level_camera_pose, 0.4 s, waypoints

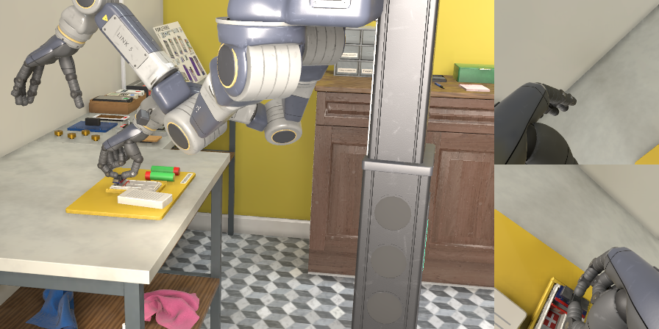R -284 460 1436, 0 100 0, -99 0 16, 1, tips 18 34 106, 19 56 108, 6 45 62, -10 43 56, -22 42 51. L -385 251 1296, 0 100 0, 96 0 -29, 96, tips 15 12 123, 21 -106 124, 4 -106 125, -13 -107 122, -28 -104 102. Base. Camera 489, 1 28 96, 100 -2 0
R429615609500600500401500516001t500500500i500500500m500500500r500500500l500500500 L404563574500600500596500471096t500500500i500500500m500500500r500500500l500500500 B500500500

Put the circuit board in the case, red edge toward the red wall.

R429618610503600497401503511000t501506497i501493496m500499500
